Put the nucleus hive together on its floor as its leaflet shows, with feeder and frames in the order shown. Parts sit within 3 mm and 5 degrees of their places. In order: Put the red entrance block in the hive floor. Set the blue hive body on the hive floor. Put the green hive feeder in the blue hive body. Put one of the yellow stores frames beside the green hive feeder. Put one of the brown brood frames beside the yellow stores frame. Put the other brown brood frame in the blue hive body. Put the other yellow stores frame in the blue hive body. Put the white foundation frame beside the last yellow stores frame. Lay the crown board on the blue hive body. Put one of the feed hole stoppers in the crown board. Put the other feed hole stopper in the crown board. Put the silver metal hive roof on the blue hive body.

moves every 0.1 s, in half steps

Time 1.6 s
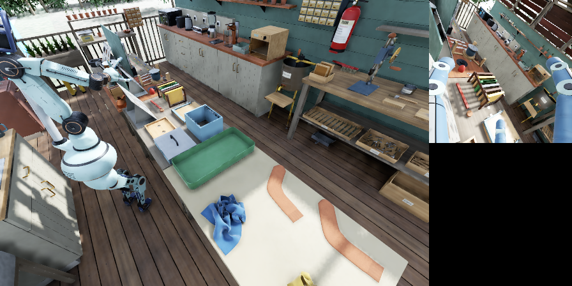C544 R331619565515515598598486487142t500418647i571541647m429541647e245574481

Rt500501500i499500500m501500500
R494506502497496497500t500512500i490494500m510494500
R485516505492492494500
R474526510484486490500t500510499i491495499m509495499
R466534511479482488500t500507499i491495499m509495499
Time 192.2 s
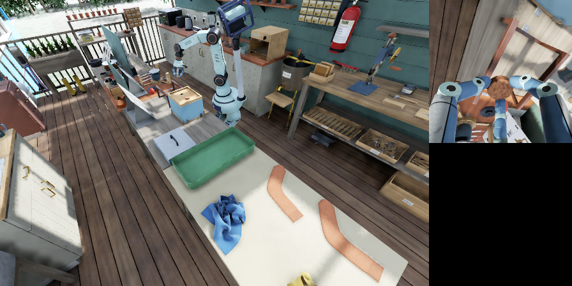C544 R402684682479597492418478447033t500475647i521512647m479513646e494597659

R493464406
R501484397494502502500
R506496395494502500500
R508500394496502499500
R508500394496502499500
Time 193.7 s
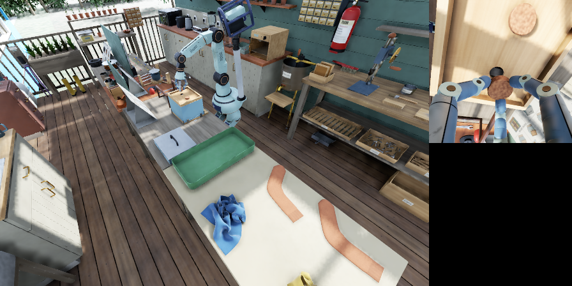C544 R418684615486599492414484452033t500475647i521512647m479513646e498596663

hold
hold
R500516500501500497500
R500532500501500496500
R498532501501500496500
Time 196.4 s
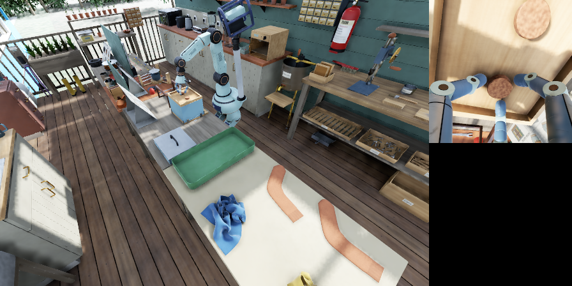C544 R418693615489599492413487452049t500467646i527516646m472517647e494596661

hold
R502480499t500497501
R501460496
R501456477499500503500t500502500
R500466454495498504500
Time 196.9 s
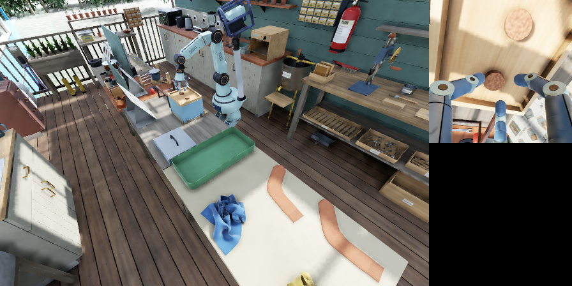C544 R418685611488599491413485452050t500465647i527516646m472517647e496596662

R498478429494496506500t500503500
R499486410492498507500i501500501
R499490399490498507500
R499492399490496509500
R499490399490496509500
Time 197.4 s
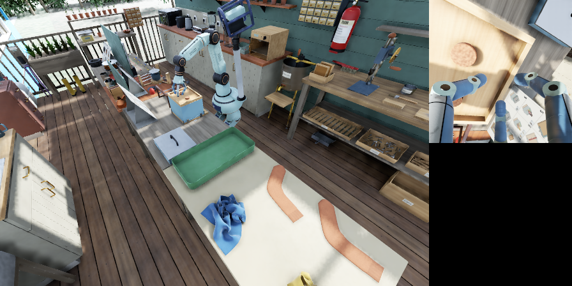C544 R417682586481597484416475451049t500468647i528516647m472517647e490598657

R499490398488498508500
R497494398488498508500
R497498398490496507500
R499504398492496507500
R499510398492496507500
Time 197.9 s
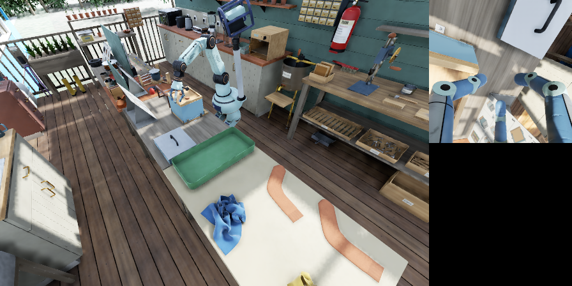C544 R416681558475594476420466451049t500468647i528516647m472517647e482602645

R497520400494496506500
R498528402494496506500
R498534402
R497538404497498503500
R497540406497496503500
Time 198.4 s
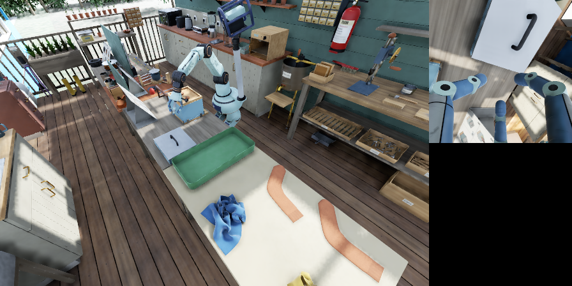C544 R415689532472592473422462450049t500468647i528516647m472516647e475613626

R497540406497496503500
R497540404497498503500
R495540407497498503500
R497538411497496503500
R497536419497496503500
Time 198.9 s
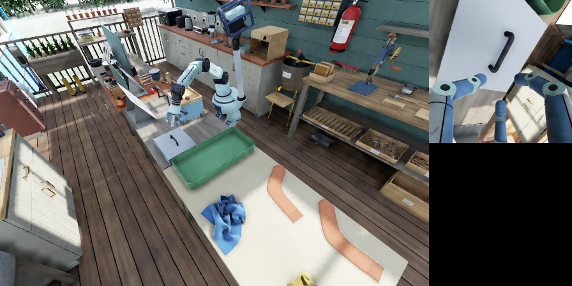C544 R414700507471591471425459449049t500468647i528516647m472517647e470632606

R498530434
R497520451
R498510473
R499504492499500503500
hold
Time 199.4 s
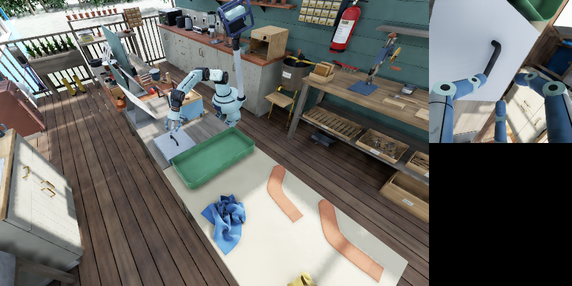C544 R414704498470591470425458449049t500468647i528516647m472516647e469646596

hold
R497520499500498500500
R494542496
R492556494500498500500
R490562495
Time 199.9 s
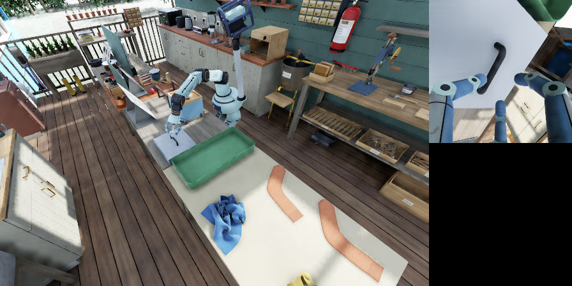C544 R413713497470590470426458447049t500468647i528516647m472516647e468648596

R492556494
R494544494
R494536494
R494532496
R497520497
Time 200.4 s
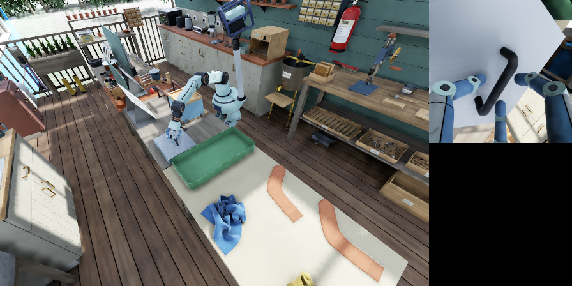C544 R411724496470590470426458447049t500468647i528516647m472516647e467654593

hold
hold
Rt500506500i495497500m504497500
hold
Rt500506500i495497500m504497500
Rt500506500i494497500m504498500
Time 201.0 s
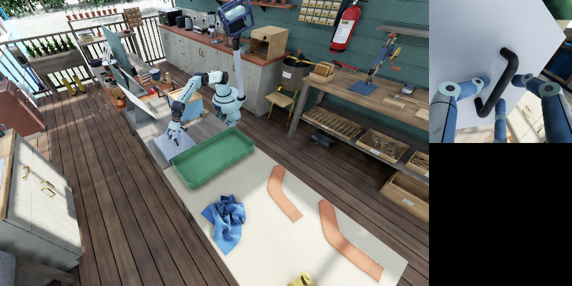C544 R411724496470590469426458447037t500474647i523513647m476514647e467654593

Rt500506500i495497500m504498500
Rt500506500i494497500m504498500
Rt500506500i494497500m504498500
Rt500506500i494497500m504498500
Rt500506500i494497499m504498500
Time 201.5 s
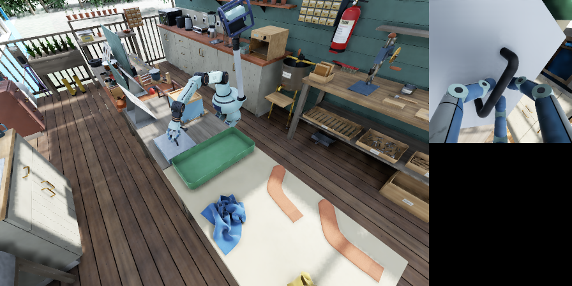C544 R411724496470590469426458447020t500484647i515509647m482511647e467654593

Rt500506500i494497499m504497500
Rt500501500i495497500m504497500
Ri496497500m504497500
Ri496497500m505498500
Rt500500499i495497500m505498500
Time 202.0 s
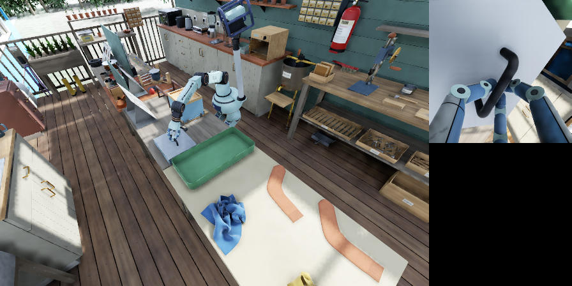C544 R411724496470590469426458447009t500485647i508504647m488507647e467654593

Ri495497500m505498500
Rm505497500
Rm505497500
Rm505497499
Rt500505498i492496496m507496496
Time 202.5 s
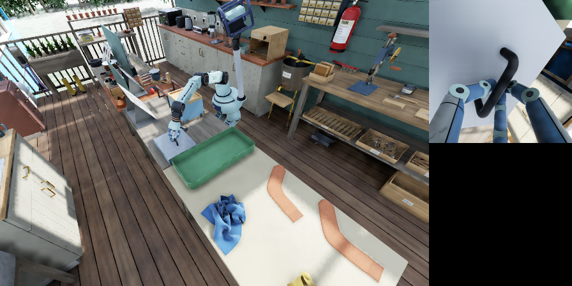C544 R411724496470590469426458448004t500485647i506502648m493504648e467654593

Rt500514493i480490486m517490487
Rt500522487i471485475m526485477
Rt500522486i470484473m528485476
Rt500521487
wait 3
R501492502
